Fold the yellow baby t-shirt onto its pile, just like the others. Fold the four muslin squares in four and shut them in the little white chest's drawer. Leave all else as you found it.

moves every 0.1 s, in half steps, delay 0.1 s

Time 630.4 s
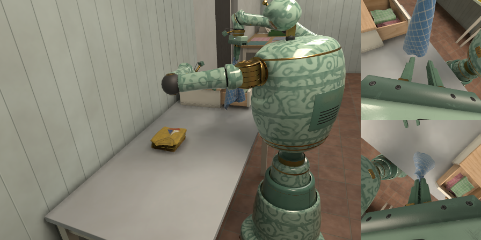C525 R571594640491599494451501587002e646555651 L534630620571560537546501411029e482588528

L494512493
hold
hold
hold
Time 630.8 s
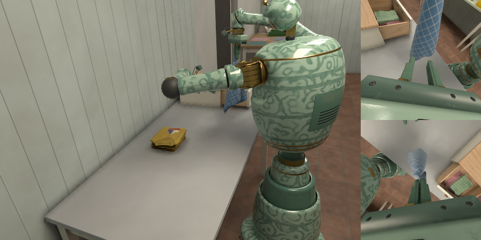C525 R571593640492600495452500587002e646554651 L532632619572557540548500412029e482589527

hold
hold
hold
hold
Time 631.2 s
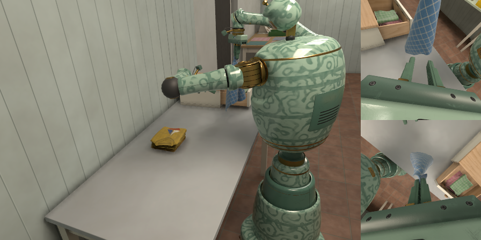C525 R571593640492600495451501587002e646554651 L532632619572557539548500412029e482589527

hold
hold
hold
hold
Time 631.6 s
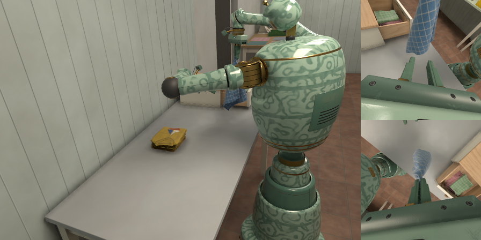C525 R571593640492600495451501587002e646554651 L532632619572557539548500412029e482589527

hold
hold
hold
hold
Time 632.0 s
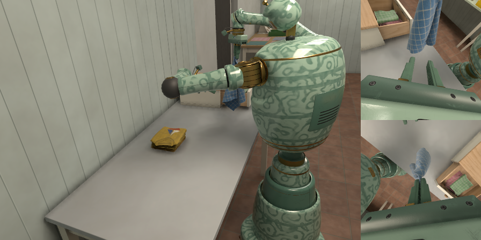C525 R571593640492600495451501587002e646554651 L532632619572558539548500412029e482589527

hold
hold
hold
hold
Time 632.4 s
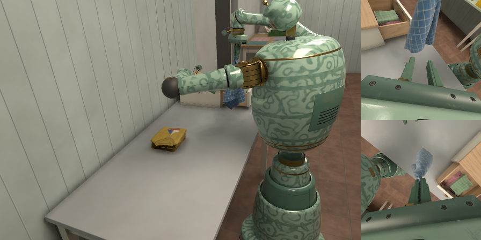C525 R571593640492600495451501587002e646554651 L532632619572557539548500412029e482589527

hold
hold
hold
hold
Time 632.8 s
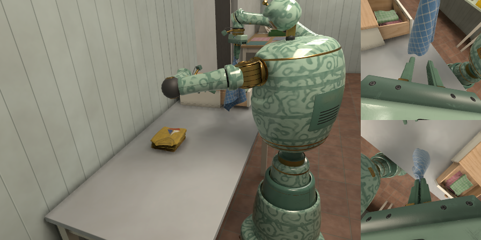C525 R571593640492600495451501587002e646554651 L532632619572557539548500412029e482589527

hold
hold
hold
hold
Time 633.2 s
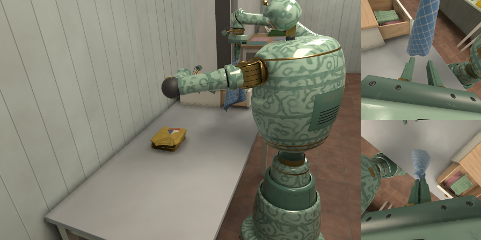C525 R571593640492600495451501587002e646554651 L532632619572557539548500412029e482589527

hold
hold
hold
hold
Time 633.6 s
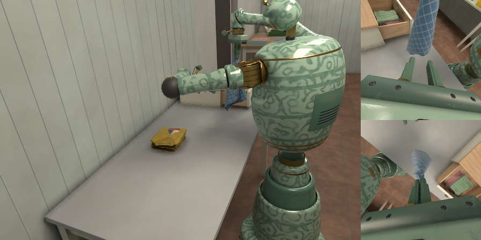C525 R571593640492600495451501587002e646554651 L532632619572557539548500412029e482589527

hold
hold
hold
hold
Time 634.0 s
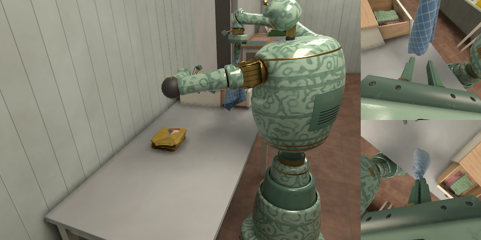C525 R571593640492600495451501587002e646554651 L532632619572558539548500412029e482589527

hold
hold
hold
hold
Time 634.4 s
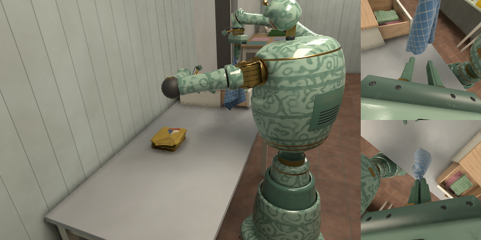C525 R571593640492600495451501587002e646554651 L532632619572558539548500412029e482589527

hold
hold
hold
hold
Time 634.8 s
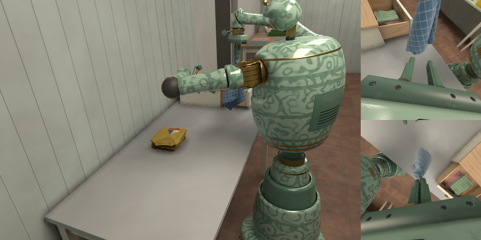C525 R571593640492600495451501587002e646554651 L532632619572557539548500412029e482589527

hold
hold
hold
hold
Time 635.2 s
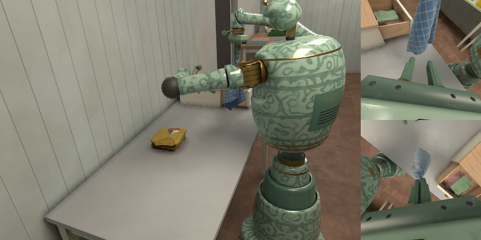C525 R571593640492600495451501587002e646554651 L532632619572557539548500412029e482589527

hold
hold
hold
hold
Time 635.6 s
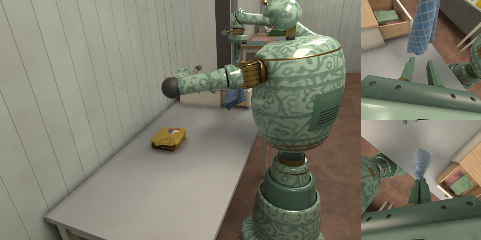C525 R571593640492600495451501587002e646554651 L532632619572557539548500412029e482589527

hold
hold
hold
hold
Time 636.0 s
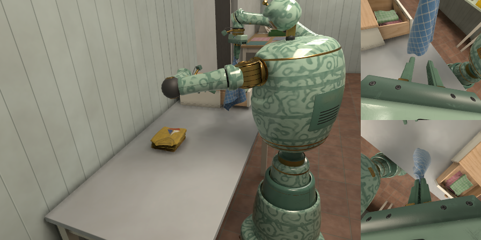C525 R571593640492600495451501587002e646554651 L532632619572558539548500412029e482589527

hold
hold
hold
hold
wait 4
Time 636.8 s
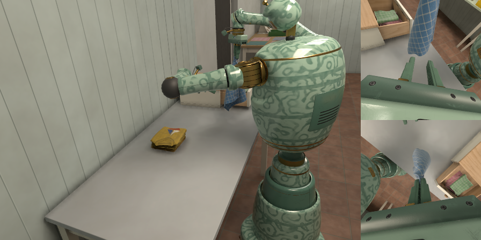C525 R571593640492600495451501587002e646554651 L532632619572558539548500412029e482589527

hold
hold
hold
hold
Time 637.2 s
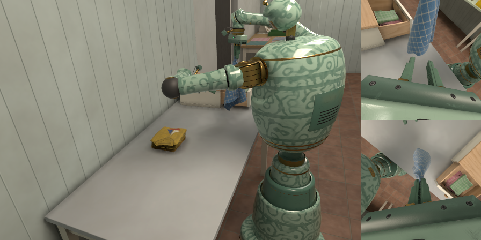C525 R571593640492600495451501587002e646554651 L532632619572558539548500412029e482589527

hold
hold
hold
hold
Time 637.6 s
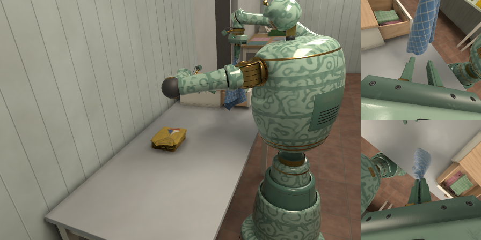C525 R571593640492600495451501587002e646554651 L532632619572558539548500412029e482589527

hold
hold
hold
hold
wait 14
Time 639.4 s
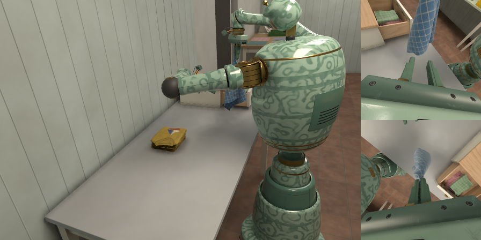C525 R571593640492600495451501587002e646554651 L532632619572557539548500412029e482589527

hold
hold
hold
hold
R500498500500506500500
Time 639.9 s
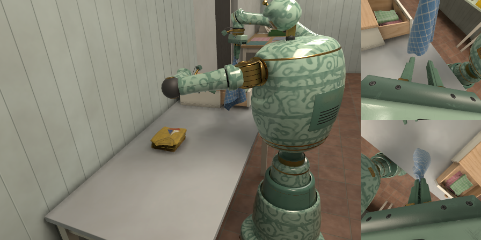C525 R571593640492600495451501587002e646554651 L532632619572558539548500412029e482589527

R500498500500512500500 L501500498500498500500
R499500498500516500500 L501502498
R501500498500518500500 L501502496
R502498499500520500500 L501502496500498500500
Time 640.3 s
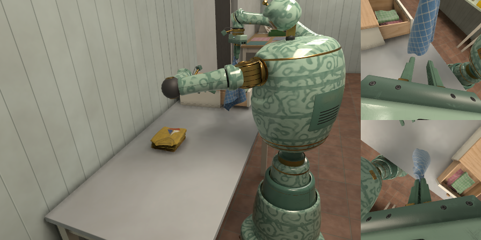C525 R571593640492600496459501591002e646553650 L532632619571558540549500413029e482590526

R501498502500520500500 L501502498
R500500500500520500500 L501504498500498500500
R500500500502522499500 L501504498500498500500
R500500500502522499500 L501502496500498500500
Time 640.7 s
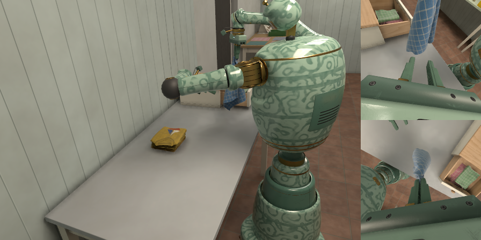C525 R571593640492600497473501596002e647551650 L533633618571557541550500413029e482590525

R500498500500524500500 L501502496500498500500
R500498500500524500500 L501504496500496500500
R500500500500526500500 L501504496
R499500498500526500500 L501504496500498500500
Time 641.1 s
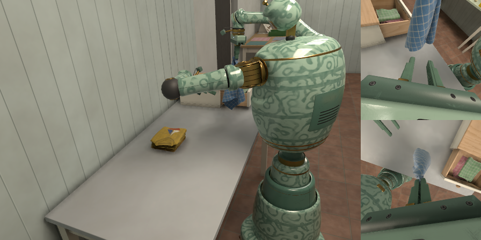C525 R571593641492600499491500600002e647548649 L533634618570557543552500415029e482590524

R500498500500526500500 L501504496500498500497
R500498500500526500500 L503504495500496500500
R500498500500528500500 L503504495
R500500500500528500500 L503506497500498500500
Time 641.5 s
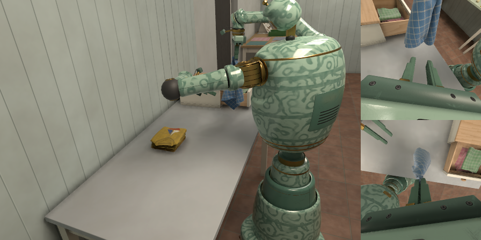C525 R571593641492600501513500599002e647546647 L533635617569557544554500416026e482590522

R500500500500528500500 L503506497500498500500
R500500500500530500500 L503506497500496500500
R500498500500530500500 L501504496
R502498499500528500500 L501504496500496500500
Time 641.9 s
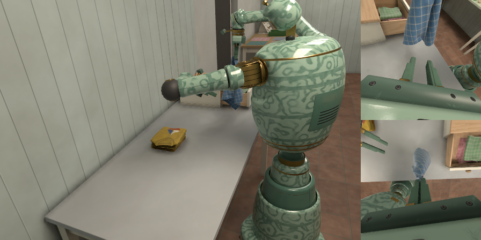C525 R571593641492600503532500595002e647543646 L533637616568557545555500417026e482591522

R500498500500528500500 L503504495502496499500
R500500500500528500500 L503506497502496499500
R500500500500528500500 L503506497499496498500
R500498500500528500500 L503506497499496498500
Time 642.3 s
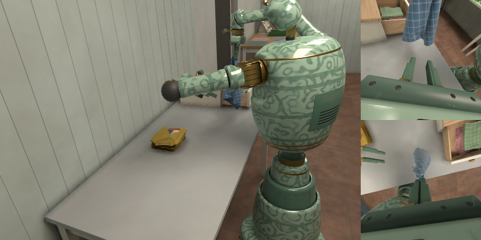C525 R571593641493600504550500586002e647540644 L533638616567557548558500418026e482591520

R501498502500528500500 L505506495500496500500
R501498502501528502500 L503506495500496500500
R500498500501528502500 L503504497500496500500
R500500500500526500500 L503504497502496499500
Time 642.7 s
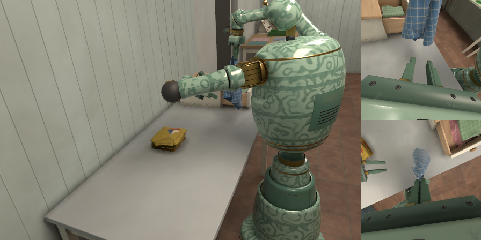C525 R570593641493600506567500574002e646537642 L534639615566557549560500420026e482591519

R500500500500526500500 L503506497
R500498500500524500500 L503506497500496500500
R502498499500524500500 L505504496
R502498499500524500500 L505504496500496500500
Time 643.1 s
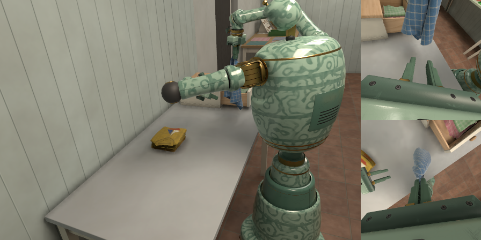C525 R570593642495600507580500560002e646535640 L535641614565556551562500422026e483592518

R500498500500522500500 L505506496
R500500500500520500500 L503506497500498500500
R500500500500520500500 L503504497500498500500
R500498500500520500500 L503504497500496500500
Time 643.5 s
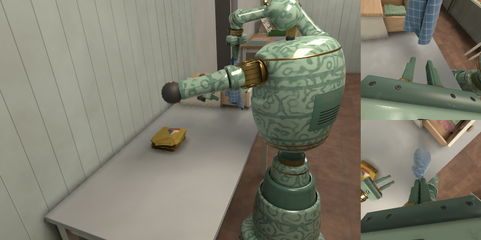C525 R570593642496600508588500547002e645533639 L535642614564556553564500423026e483592517

R500498500502518499500 L503504497
R500498500500516500500 L503504497502498499500
R500500500500514500500
R502500499500510500500 L502500499500498500500
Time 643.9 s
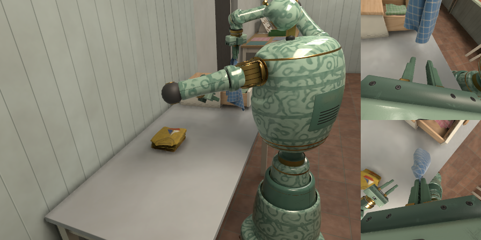C525 R570593642497600508594500534002e644532637 L536643613563556554565500424026e483592516

L502500499
L502500499500500500500
R500498500
hold
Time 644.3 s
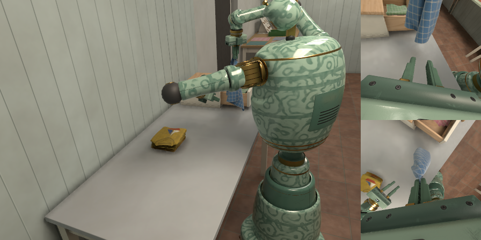C525 R570593642497600509595500532002e644532637 L536643613563556554566500424026e483592517

hold
hold
hold
hold
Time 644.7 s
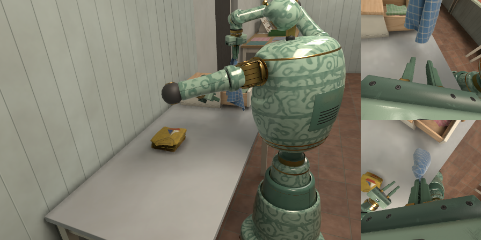C525 R570593642497600508595500532002e644532637 L536643613563556554566500424026e483592517

hold
hold
hold
hold
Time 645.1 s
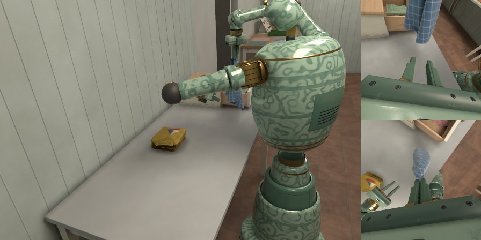C525 R570593642497600509595500532002e644532637 L536643613563556554566500424026e483592517

hold
hold
hold
hold
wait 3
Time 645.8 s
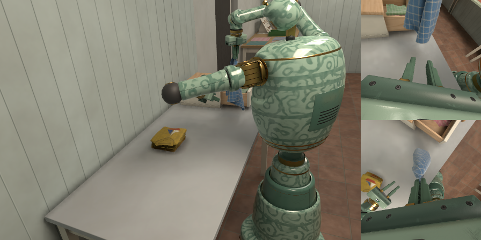C525 R570593642497600509595500532002e644532637 L536643613563556554566500424026e483592517

hold
hold
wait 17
R501500498498504499500
R503500495494510500500
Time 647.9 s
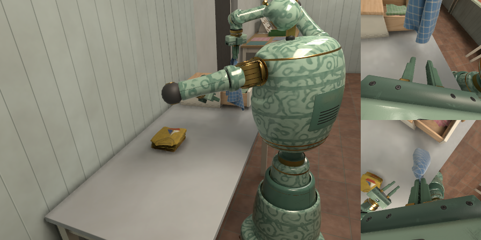C525 R570593642498600507595500530002e644532637 L536643613563556554566500424026e483592517

R503500495492514500500
R505500495491516498500e500506506
R505502495491518498500e499512511
R505502495491518498500
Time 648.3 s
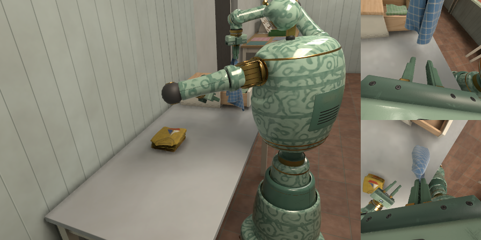C525 R571593641499600502598501520002e644533638 L536643613563556554566500424026e483592517

R505502495489520499500e501514512
R503500495489520499500e502520516 L499498498
R505502495489520499500e503522518
R505502495489522499500e505522517
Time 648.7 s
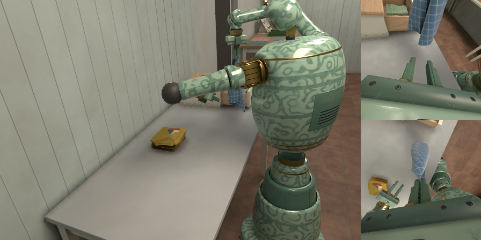C525 R572594640499600493600501504002e644536641 L536643613563556554566500424026e483592516

R504502493487524499500
R504502493487522499500
R502502493485522500500e507522517
R502502493484520502500e511534526
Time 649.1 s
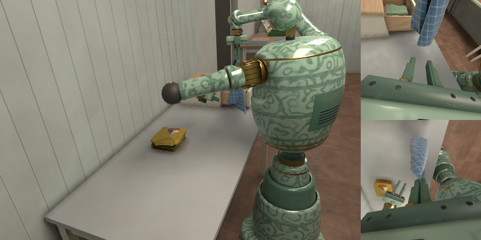C525 R572594638497599484599500487002e646540644 L536643613563556554566500424026e483592516

R502502493480520503500e514538527
R502502493480520503500e517536524
R500502492481520505500e515536523
R500500492481518505500e518532520
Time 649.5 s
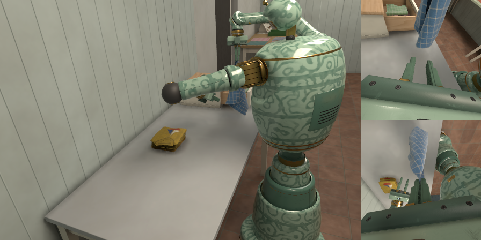C525 R572595637492596472597501474002e649547649 L536643613563556554566500424026e483592516

R502502493481518505500e518534520
R502502493481518505500
R500502494481518505500
R500498494481516507500e525526514
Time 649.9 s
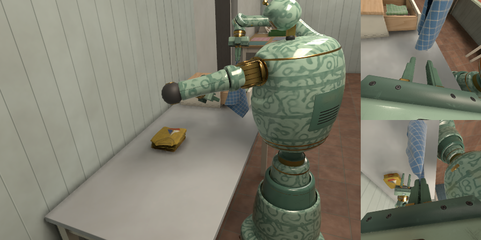C525 R572595636484591461592500462002e653553652 L536643613563556554566500424026e483592516

R501500496482514509500
R503500497482512509500
R503500497484510509500
R501498498484510509500
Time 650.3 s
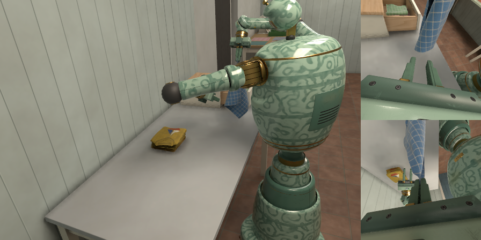C525 R572596635474584452588501453002e658559655 L536643613563556554566500424026e483592516

R501498496486510508500
R501498498485510506500
R504498499487508506500
R504498499487506506500e514524507
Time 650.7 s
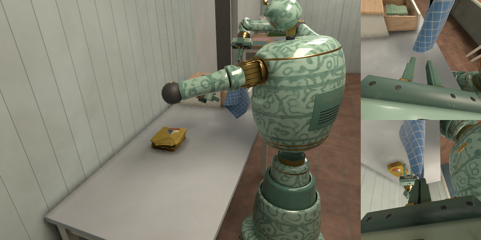C525 R573595635466576445585500447002e663563656 L536643613563556554566500424026e483592516

R501498498493504504500
hold
hold
hold
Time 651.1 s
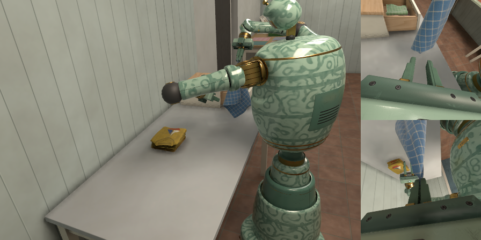C525 R573595635464574444584500446002e664565657 L536643613563556554566500424026e483592516

hold
hold
hold
hold
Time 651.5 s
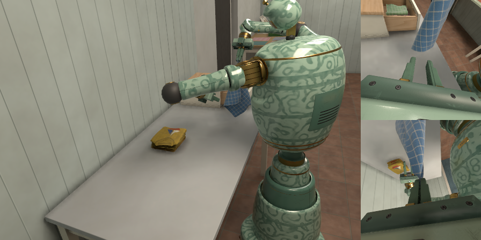C525 R573595635464574444584500446002e664565657 L536643613563556554566500424026e483592516

hold
hold
hold
hold
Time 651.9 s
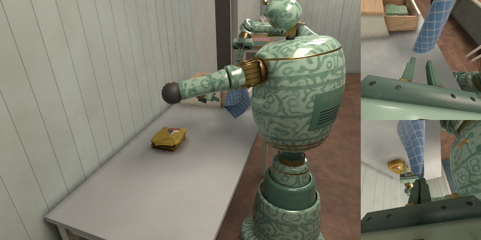C525 R573595635464574444584500446002e664565657 L536643613563556554566500424026e483592516

hold
hold
hold
hold
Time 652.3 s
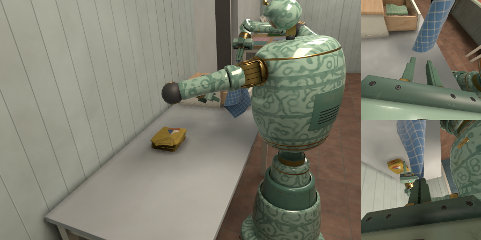C525 R573595635464574444584500446002e664565657 L536643613563556554566500424026e483592516

hold
hold
hold
hold
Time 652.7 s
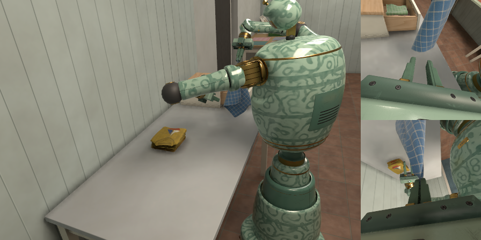C525 R573595635464574444584500446002e664565657 L536643613563556554566500424026e483592516

hold
hold
hold
hold
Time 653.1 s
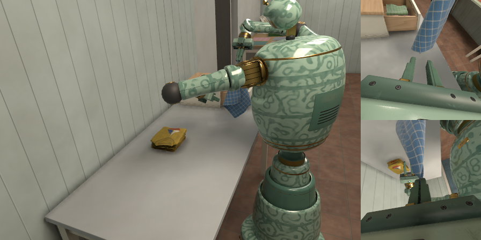C525 R573595635464574444584500446002e664565657 L536643613563556554566500424026e483592516

hold
hold
hold
hold
hold
